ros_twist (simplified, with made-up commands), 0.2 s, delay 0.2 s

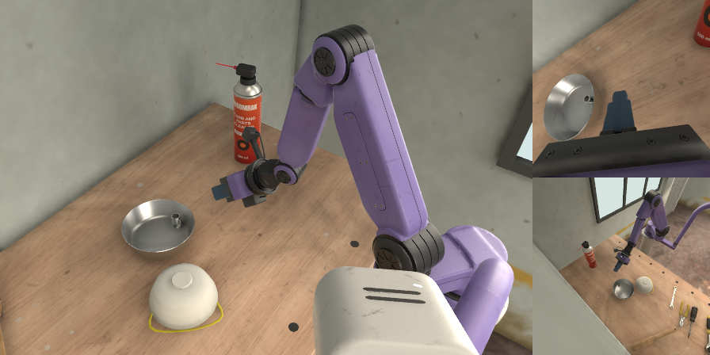R 487 42 68, 73 4 -68, -18 -95 -25, 0. Camera -9 628 797, 41 -62 -67, -82 -57 4

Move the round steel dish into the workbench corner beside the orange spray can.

twist: {linear: {x: 0.124, y: 0.064, z: 0.073}, angular: {x: 0.06, y: -0.45, z: 0.86}}
gripper: {position: 0.040}
